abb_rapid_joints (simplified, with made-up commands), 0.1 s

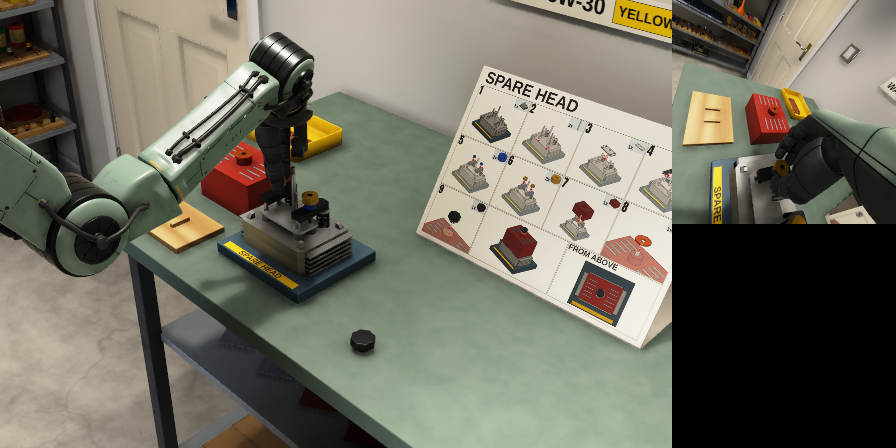R joints 7 30 83 25 -85 -42, 724 19 139, 0 -1 -100, 78 62 0, 26, tips 19 34 149, 31 79 150, 8 79 150, -13 48 79. Torso joints 752. Base. Camera -168 -759 785, 68 51 -53, 59 -80 0
MoveAbsJ [7.2,29.7,83.0,25.0,-85.4,-41.8], v10, fine, tool0;
g_MoveTo 26.3;
Set_thumb [19.2,33.7,148.7];
Set_index [30.6,78.9,150.1];
Set_middle [8.4,79.3,150.1];
Set_ring [-13.3,48.4,79.1];
Set_torso [752.0];
Set_base [0.0,0.0,0.0];

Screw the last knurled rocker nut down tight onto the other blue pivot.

MoveAbsJ [8.7,33.5,76.6,31.3,-89.6,-54.8], v300, fine, tool0;
g_MoveTo 20.7;
Set_thumb [19.2,35.7,148.7];
Set_index [30.6,76.9,150.1];
Set_middle [8.4,77.3,150.1];
Set_ring [-13.3,48.4,79.2];
